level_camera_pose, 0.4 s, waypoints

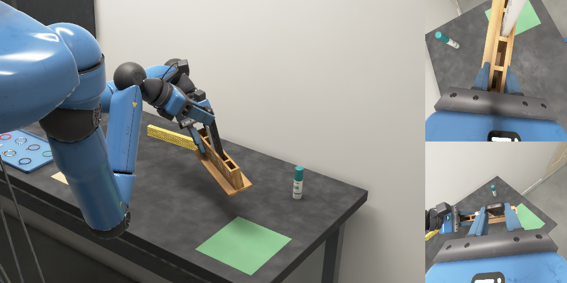R -7 753 1569, 76 56 32, 38 0 -92, 37. L 3 916 1712, 41 80 -44, -89 26 -37, 30. Camera 1073, 1 47 89, 100 -2 0
R498688642576556532538500408037 L501729678541580456411526463030

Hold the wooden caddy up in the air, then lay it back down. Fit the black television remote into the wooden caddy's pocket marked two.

R499689644577556531538500407027 L501729678542579456411526463000
